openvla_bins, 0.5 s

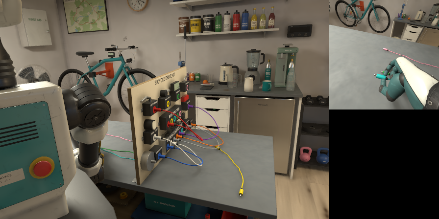R -446 173 1263, -39 78 49, 43 -31 85, 2, tips 17 34 106, 18 56 108, 7 45 63, -10 42 56, -22 42 51. Base. Camera 560, -5 -96 -29

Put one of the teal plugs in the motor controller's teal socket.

170 56 93 160 158 136 0 129 131 126 129 126 126 128 128 128 128 129 128 128 128 128 128 128 128
